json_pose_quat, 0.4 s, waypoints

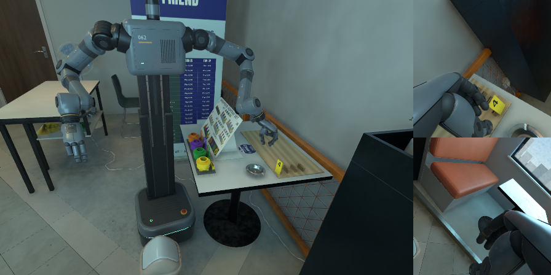R 374 -369 990, -1 -2 -100, 100 9 -1, 34, tips 17 22 123, 26 72 125, 6 72 124, -13 40 67. L 445 488 948, 0 1 -100, -49 -87 -1, 16, tips 16 -31 123, 25 -63 124, 6 -63 124, -13 -40 66. Base. Camera 1210 -183 1484, -81 34 -48, 37 93 5
{"right": {"position": [0.374, -0.369, 0.990], "rotation": [0.003, 0.674, 0.738, -0.008], "gripper": 0.034, "thumb": [0.017, 0.022, 0.123], "index": [0.026, 0.072, 0.125], "middle": [0.006, 0.072, 0.124], "ring": [-0.013, 0.040, 0.067]}, "left": {"position": [0.445, 0.488, 0.948], "rotation": [0.003, -0.967, 0.255, -0.001], "gripper": 0.016, "thumb": [0.016, -0.031, 0.123], "index": [0.025, -0.063, 0.124], "middle": [0.006, -0.063, 0.124], "ring": [-0.013, -0.040, 0.066]}, "base": [0.000, 0.000, 0.000]}

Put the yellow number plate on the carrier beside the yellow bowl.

{"right": {"gripper": 0.035, "thumb": [0.017, 0.021, 0.123], "index": [0.026, 0.073, 0.125]}, "left": {"position": [0.489, 0.574, 0.870], "rotation": [0.002, -0.998, 0.059, -0.001], "gripper": 0.017, "thumb": [0.017, -0.031, 0.123], "index": [0.025, -0.064, 0.124], "middle": [0.006, -0.064, 0.124]}}
